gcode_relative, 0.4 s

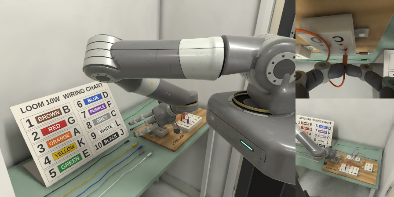R 184 -484 63, 28 -70 -66, 92 38 -1, 0, tips 0 -13 157, 30 108 170, 0 10 159, -30 108 169. Base. Camera 464 377 562, -27 -88 -38, -96 29 1

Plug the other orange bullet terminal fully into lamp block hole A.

G91 G1 X1.1 Y-0.9 Z-7.2
M100 (index) 0.0 -5.8 3.3
M100 (ring) 0.0 -6.8 4.2
